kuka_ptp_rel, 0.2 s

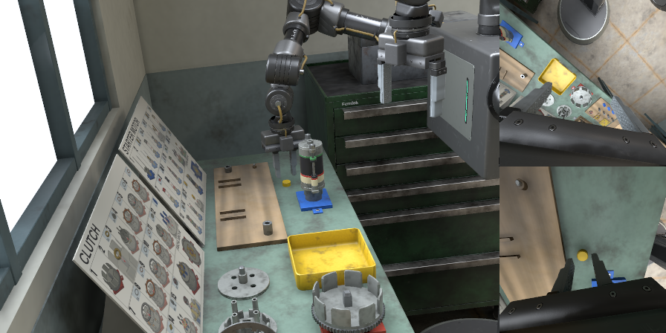R joints 112 26 -126 108 -59 11 70, 509 -217 841, 0 0 -100, -99 -16 0, 33. L joints 162 41 -113 130 -78 58 -157, 319 271 1160, 0 0 -100, -47 88 0, 110. Torso joints 636. Base. Camera 638 1266 1490, -2 -92 -39, -99 6 -10

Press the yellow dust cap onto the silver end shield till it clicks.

R: PTP_REL {A1 -1.96, A2 -0.28, A3 -0.29, A4 -0.73, A5 0.64, A6 -1.61, A7 -0.34}
L: PTP_REL {A1 0.03, A2 0.05, A3 0.02, A4 0.06, A5 0.01, A6 0.01, A7 0.04}
